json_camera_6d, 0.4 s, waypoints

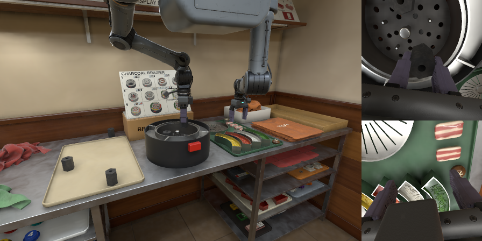R 360 -12 1168, 2 95 30, 90 -15 42, 94. L 16 -9 958, 1 95 30, 8 -30 95, 38. Base. Camera 448, -1 -95 -30
{"right": {"position": [0.360, -0.012, 1.168], "rotation": [-0.442, -0.264, 0.857, 0.897, -0.149, 0.417], "gripper": 0.094}, "left": {"position": [0.016, -0.009, 0.958], "rotation": [-0.997, -0.013, 0.079, 0.080, -0.299, 0.951], "gripper": 0.038}, "base": [0.000, 0.000, 0.000]}

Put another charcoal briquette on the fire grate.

{"right": {"position": [0.360, -0.012, 1.168], "rotation": [-0.442, -0.265, 0.857, 0.897, -0.149, 0.417], "gripper": 0.094}, "left": {"position": [0.020, 0.019, 0.968], "rotation": [-0.997, -0.011, 0.079, 0.079, -0.305, 0.949], "gripper": 0.028}, "base": [0.000, 0.000, 0.000]}
